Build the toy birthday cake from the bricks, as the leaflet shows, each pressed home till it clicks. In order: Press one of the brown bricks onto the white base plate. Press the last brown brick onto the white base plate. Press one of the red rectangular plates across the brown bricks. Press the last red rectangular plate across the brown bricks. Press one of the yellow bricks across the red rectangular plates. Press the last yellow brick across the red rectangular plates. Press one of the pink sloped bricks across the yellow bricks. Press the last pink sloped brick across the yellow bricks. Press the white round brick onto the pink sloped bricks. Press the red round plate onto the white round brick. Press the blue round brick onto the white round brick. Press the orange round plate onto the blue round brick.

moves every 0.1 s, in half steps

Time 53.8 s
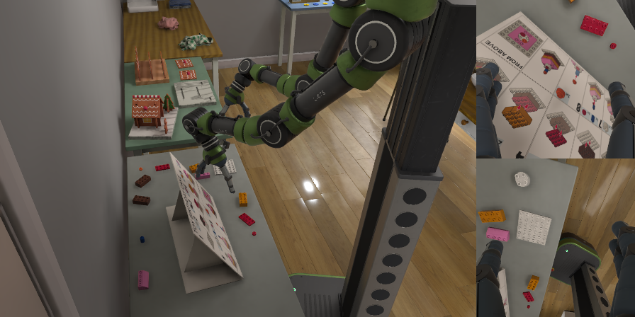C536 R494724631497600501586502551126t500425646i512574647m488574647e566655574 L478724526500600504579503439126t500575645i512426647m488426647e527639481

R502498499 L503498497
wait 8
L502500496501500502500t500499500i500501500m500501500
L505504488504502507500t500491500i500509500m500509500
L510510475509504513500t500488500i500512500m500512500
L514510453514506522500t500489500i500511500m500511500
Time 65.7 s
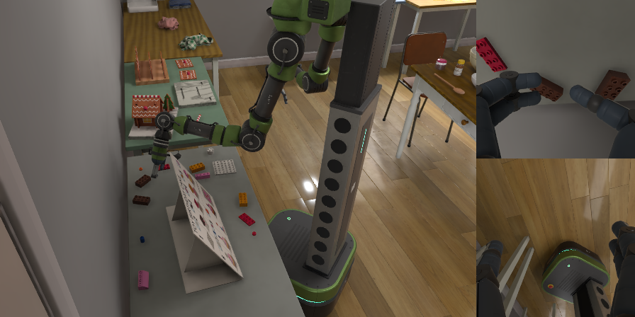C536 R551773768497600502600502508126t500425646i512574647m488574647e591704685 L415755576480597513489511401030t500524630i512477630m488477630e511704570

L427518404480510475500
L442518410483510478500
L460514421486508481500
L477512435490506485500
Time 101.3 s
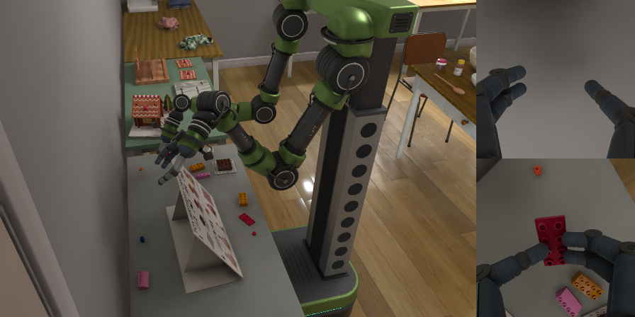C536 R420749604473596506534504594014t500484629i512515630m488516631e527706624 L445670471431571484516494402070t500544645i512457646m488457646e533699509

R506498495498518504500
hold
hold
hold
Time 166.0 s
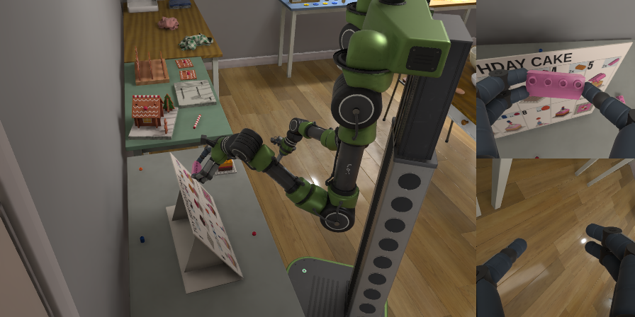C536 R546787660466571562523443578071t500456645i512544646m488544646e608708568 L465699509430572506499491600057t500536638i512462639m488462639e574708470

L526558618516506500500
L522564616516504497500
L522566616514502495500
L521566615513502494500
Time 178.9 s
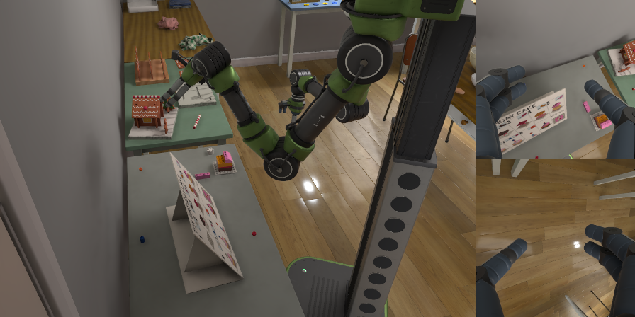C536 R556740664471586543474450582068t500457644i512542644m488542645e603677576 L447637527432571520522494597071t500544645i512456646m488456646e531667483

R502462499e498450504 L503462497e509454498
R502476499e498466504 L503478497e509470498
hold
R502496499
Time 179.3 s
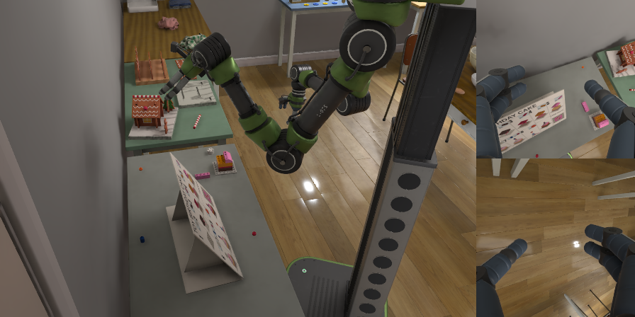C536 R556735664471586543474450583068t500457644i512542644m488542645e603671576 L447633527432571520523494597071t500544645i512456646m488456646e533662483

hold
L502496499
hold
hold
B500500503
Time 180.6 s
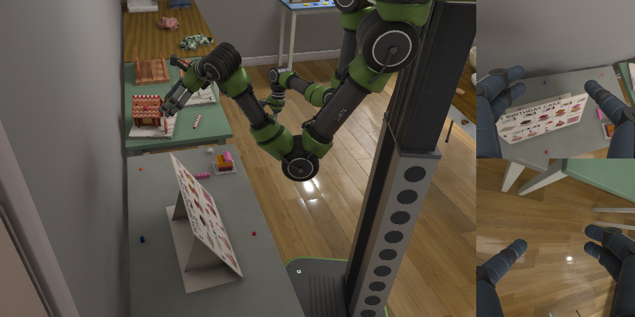C536 R527735655463586536457450575068t500457644i512542644m488542645e592671579 L450632499430571506502494600071t500544645i512456646m488456646e542662473

B501489571
B501488574
B501488577
B501487579
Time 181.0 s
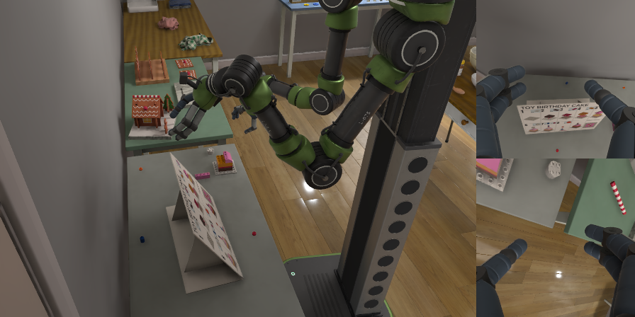C536 R499735639456586527441450564068t500457644i512542644m488542645e579671580 L459632469430571490479494598071t500544645i512456646m488456646e555662465

B501487580
B502487580
B502487579
B501487576
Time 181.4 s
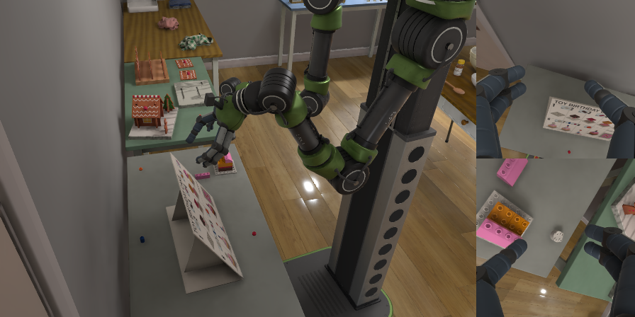C536 R474735615450586515428450547068t500457644i512542644m488542645e566671577 L476632441435571473456494590071t500544645i512456646m488456646e570662460

B501488573
B501489569
B501490563
B501491557
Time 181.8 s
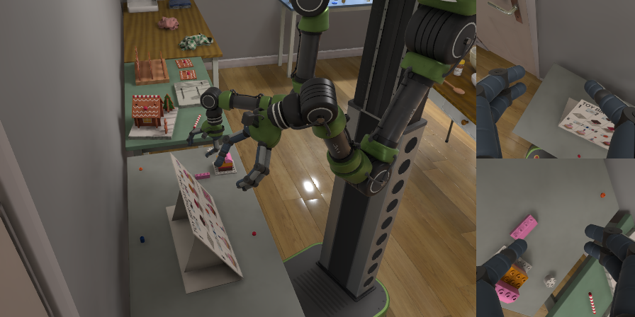C536 R457735590448586504419450531068t500457644i512542644m488542645e555671572 L496632420442571460438494578071t500544645i512456646m488456646e584662459

B501492550
B501493543
B500495534
B500496526
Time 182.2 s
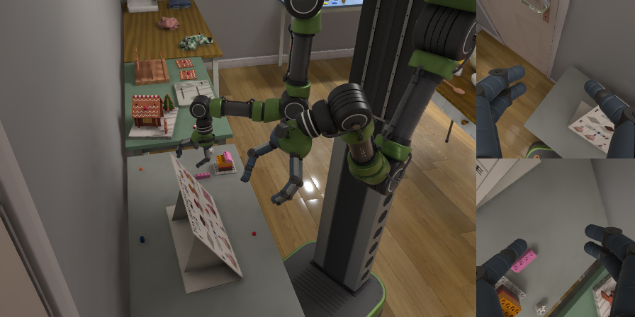C536 R449735572448586497416450520068t500457644i512542644m488542645e549671568 L511632409448571452428494569071t500544645i512456646m488456646e593662459

B500497517
hold
hold
hold
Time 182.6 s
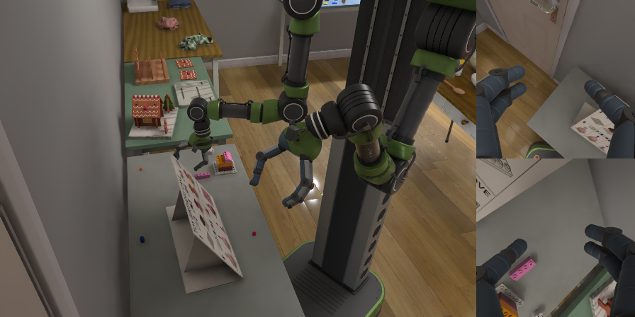C536 R448735568448586496415450517068t500457644i512542644m488542645e548671567 L515632407449571451426494567071t500544645i512456646m488456646e595662460

hold
R508510512503494495500
R512524526507488486500
R518540542510482478500
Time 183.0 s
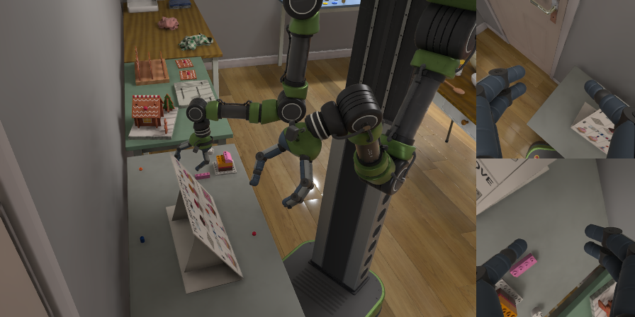C536 R449738570453588496412453512068t500457644i512542644m488542645e546671567 L515632407449571451426494567071t500544645i512456646m488456646e595662460

R523552554512478471500
R526558560512474468500
R527560561512474465500
R527560561511474464500
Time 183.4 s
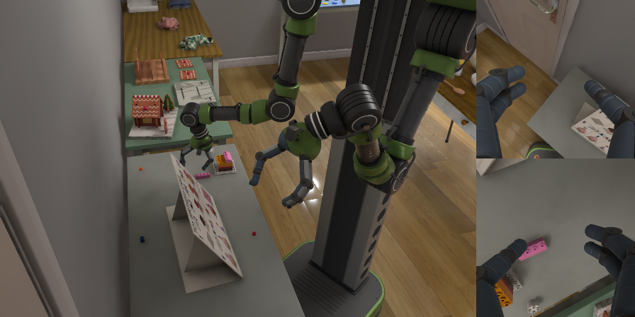C536 R453747579468595496405468498068t500457644i512542644m488542645e538670568 L515632407449571451426494567071t500544645i512456646m488456646e595662460

R527558558511476464500
R525552555509478465500
R522546550508480467500
R517536541507482472500
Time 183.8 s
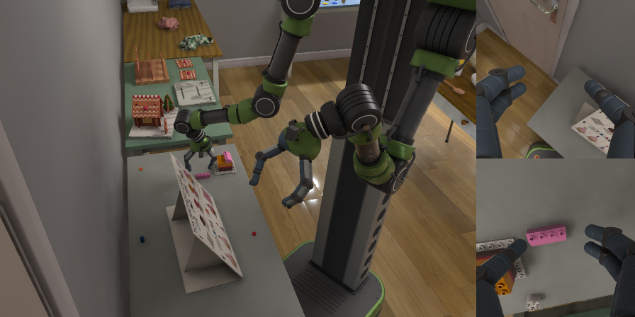C536 R458758590492600498402492481068t500457644i512542644m488542645e525668571 L515632407449571451426494567071t500544645i512456646m488456646e595662460

R514528531504486478500
R510516518
hold
R504500502502500499500
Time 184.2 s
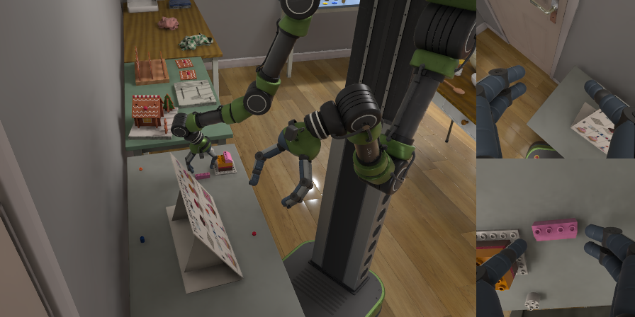C536 R460761593500600499403500477068t500457644i512542644m488542645e518666573 L515632407449571451426494567071t500544645i512456646m488456646e595662460

hold
R503498500
R503500500
R501516502
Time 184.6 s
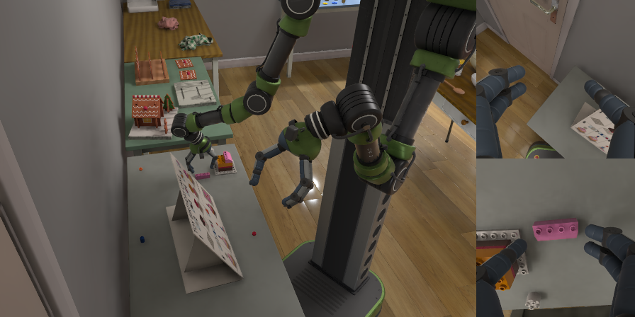C536 R460761593500600500403500477068t500457644i512542644m488542645e518666573 L515632407449571451426494567071t500544645i512456646m488456646e595662460

R501532502
R501540502
R503538500
R503530500
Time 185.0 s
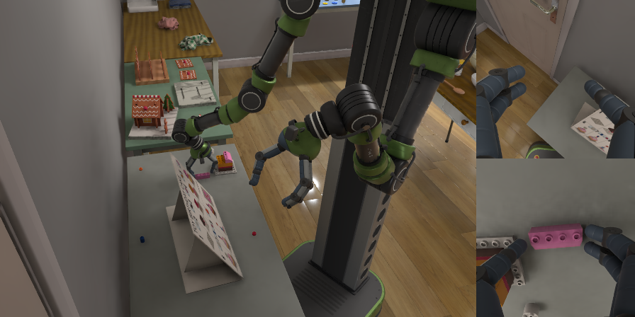C536 R460768594500600500403500477068t500457644i512542644m488542645e513664574 L515632407449571451426494567071t500544645i512456646m488456646e595662460

R503522500
hold
hold
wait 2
Rt500505493i500495493m500496493
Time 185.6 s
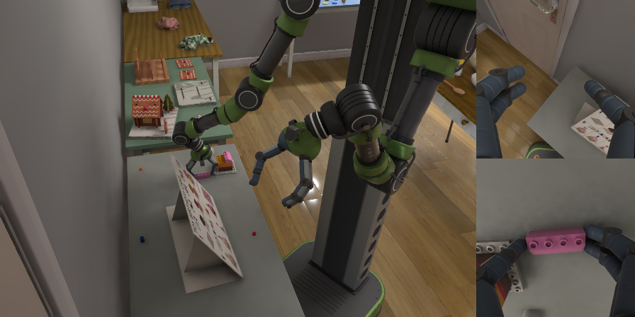C536 R460771594500600500403500477068t500457644i512542644m488542645e510663575 L515632407449571451426494567071t500544645i512456646m488456646e595662460

hold
Rt500505493i500496493m500496493
Rt500501500i500500501m500500501
Rt500511500i500492501m500492501
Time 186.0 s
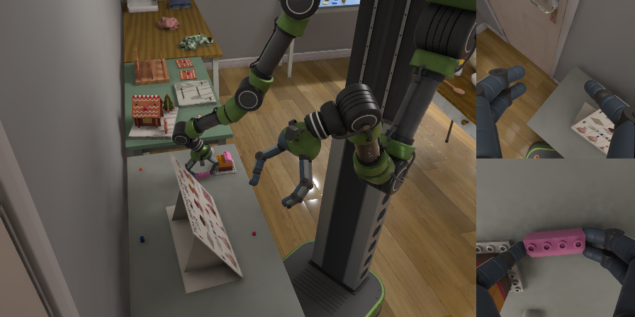C536 R460771594500600500403500477061t500460637i512538638m488538638e510663575 L515632407449571451426494567071t500544645i512456646m488456646e595662460

Rt500523496i500483499m500483499
Rt500530490i500476494m500476494
hold
R502490499t500528489i500476493m500476493
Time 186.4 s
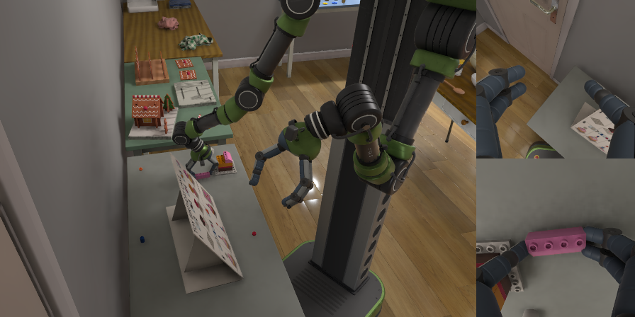C536 R460771594500600500403500477057t500464638i512538640m488538640e510663575 L515632407449571451426494567071t500544645i512456646m488456646e595662460

R502478499
R499458498501496504500t500527490
R493436495501490510500
R488422489503482516500
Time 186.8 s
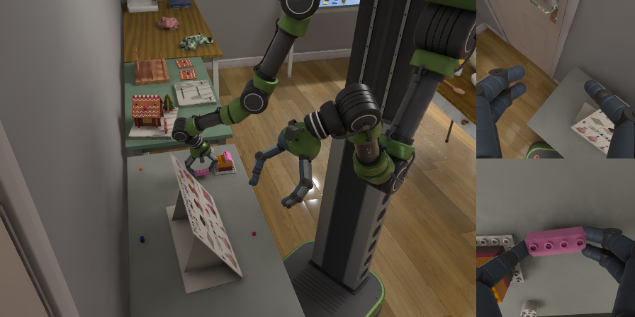C536 R459765593498600500403498475057t500464638i512538640m488538640e517665573 L515632407449571451426494567071t500544645i512456646m488456646e595662460

R484420485506476522500
R483428483507470526500
R485436486507468529500
R489442491507468529500
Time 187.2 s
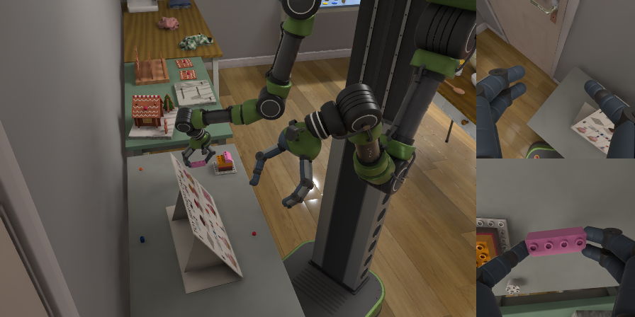C536 R456752591483599502410486459057t500464638i512538640m488538640e531669569 L515632407449571451426494567071t500544645i512456646m488456646e595662460

R496448498507466526500
R501452504505466524500
R504454507507464523500
R505456509506466522500
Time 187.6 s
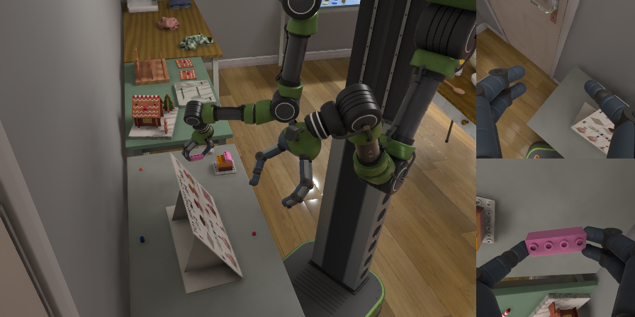C536 R455743591468595501423475441057t500464638i512538640m488538640e543671567 L515632407449571451426494567071t500544645i512456646m488456646e595662460

R506460510507466520500
R506468510506472516500
R505476509505476514500
R505482506502484509500
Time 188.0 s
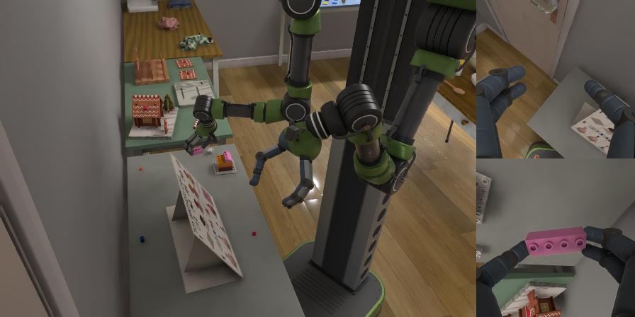C536 R455737592460591498437470428057t500464638i512538640m488538640e552670566 L515632407449571451426494567071t500544645i512456646m488456646e595662460

hold
hold
R501498502501500502500
hold
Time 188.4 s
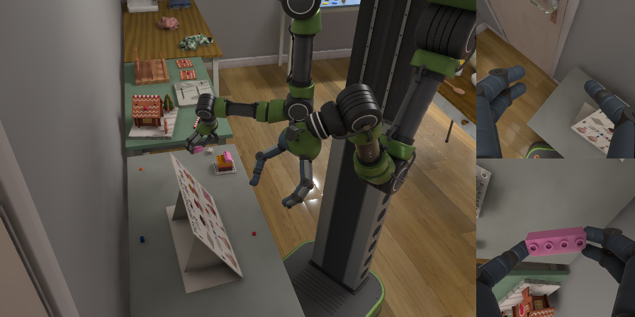C536 R455736593457590496442469425057t500464638i512538640m488538640e553670566 L515632407449571451426494567071t500544645i512456646m488456646e595662460

hold
B496502499
B485508498
B472515495
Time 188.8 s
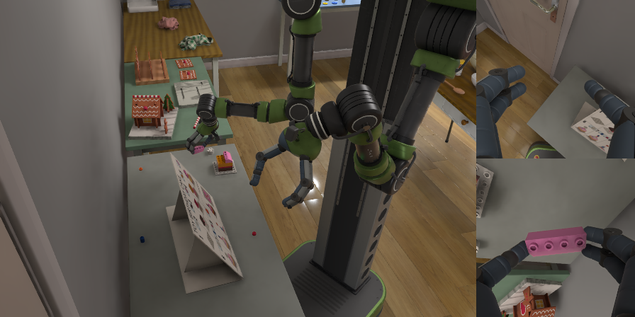C536 R457736594457590497441470425057t500464638i512538640m488538640e556670567 L516633407450571451426494567071t500544645i512456646m488456646e598662461

B463520493
B463520494
R508496501 B471515496
B486508498
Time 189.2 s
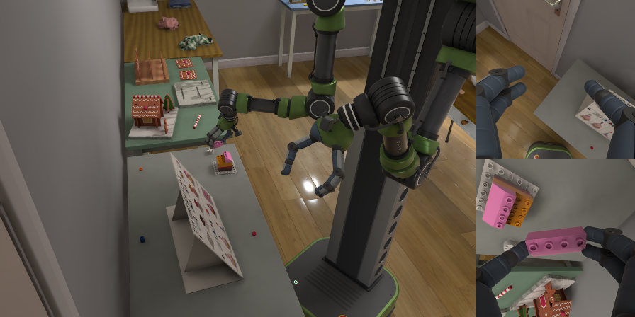C536 R475735601456590497440469426057t500464638i512538640m488538640e573670572 L532632414448570451427493568071t500544645i512456646m488456646e613662465

hold
hold
hold
hold
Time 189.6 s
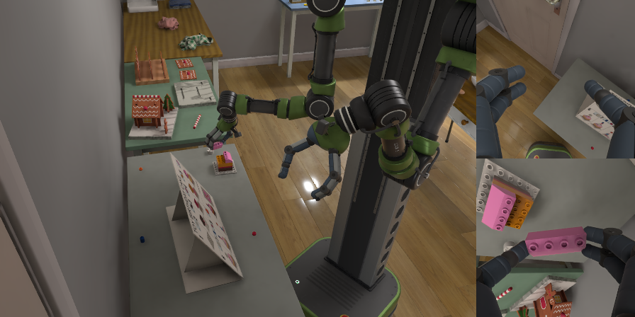C536 R475736601457590498440469426057t500464638i512538640m488538640e573670572 L531633413448571452427494569071t500544645i512456646m488456646e613661465

hold
hold
hold
hold
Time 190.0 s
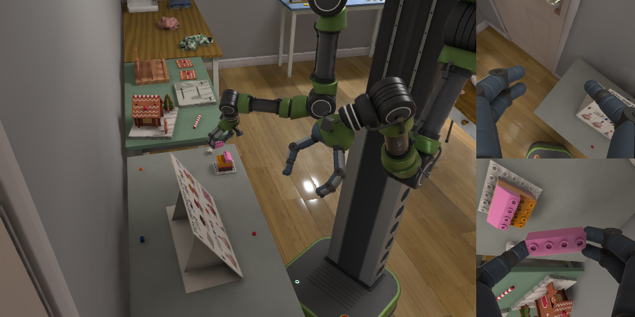C536 R477735601456590497440469426057t500464638i512538640m488538640e574670572 L533632415448570452427493568071t500544645i512456646m488456646e613662465

hold
hold
hold
hold
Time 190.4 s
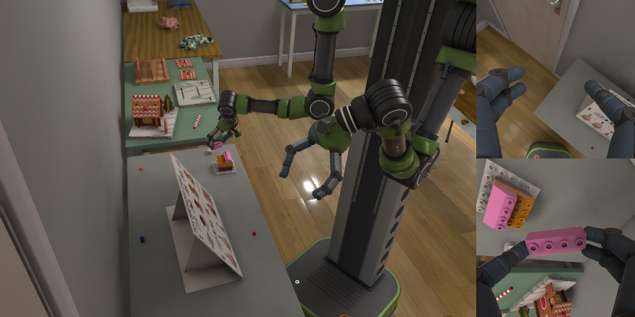C536 R476736601457590497440469426057t500464638i512538640m488538640e574670572 L531633414448571452427494568071t500544645i512456646m488456646e613662465

R504498502503492500500t500526491i500475492m500476492
R503498500507484496500
R500500500512472492500 L502500499
R498498501515464492500
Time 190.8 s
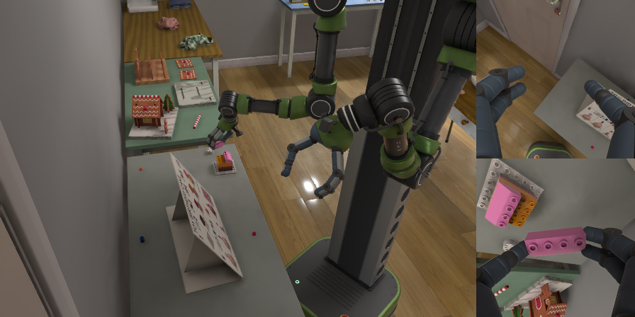C536 R476736601459591497446473420057t500463638i512537639m488537640e574670572 L532632414448571452427494568071t500544645i512456646m488456646e613662465

R500500503515460490500
R505502506516460488500
R505502509517460485500
R506504510515460484500
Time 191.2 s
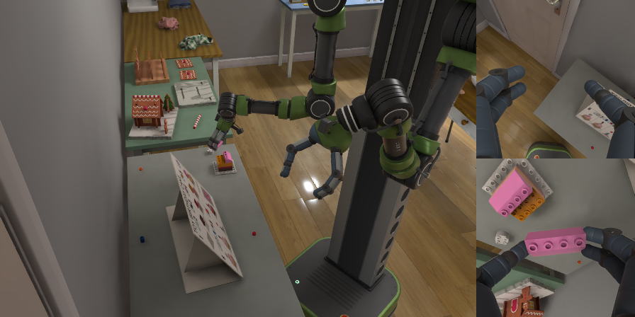C536 R476736602466594497466485407057t500463638i512537639m488537640e574670572 L532632414448571452427494568071t500544645i512456646m488456646e613662465

R506508513513460481500
R507514517511460479500
R509520519511462477500
R510524520511462477500
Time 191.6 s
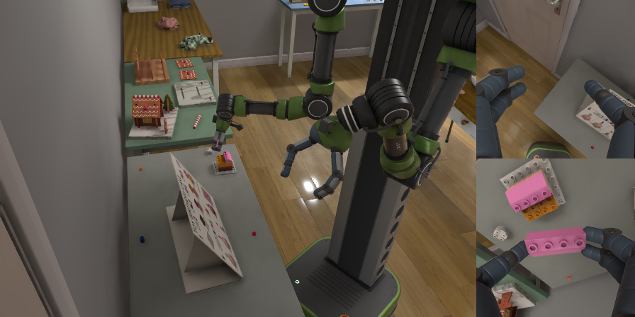C536 R478739604479598497488495401057t500463638i512537639m488537640e571671573 L532633414448571452427494568071t500544645i512456646m488456646e613662465

R510528520510462475500
R510532520507462475500
R509536519504466478500
R506542516503472482500
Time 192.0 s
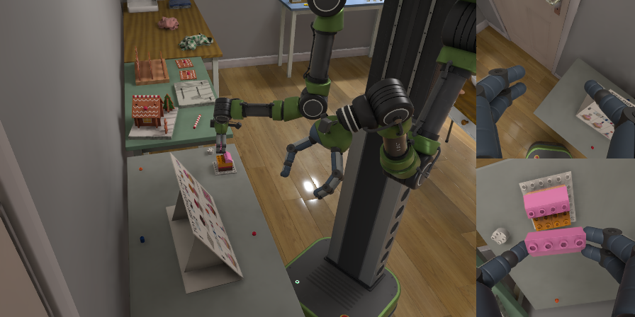C536 R479745608495600499511500401057t500463638i512537639m488537640e567671573 L532632414448571452427494569071t500544645i512456646m488456646e613662465

R504540510
R504536505500492494500
R504522502
R503510500
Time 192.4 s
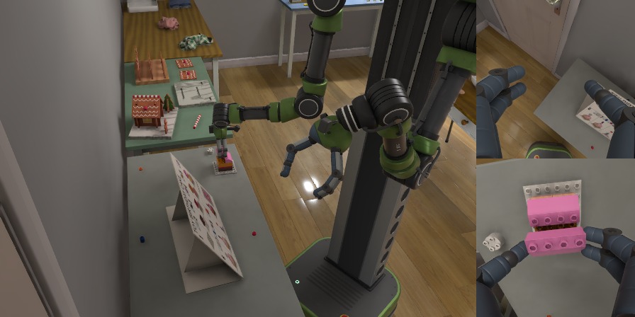C536 R480751609500600499518499402057t500463638i512537639m488537640e564671574 L532632414448571452427494569071t500544645i512456646m488456646e613662465

hold
R502498499501500502500
R503498500
hold
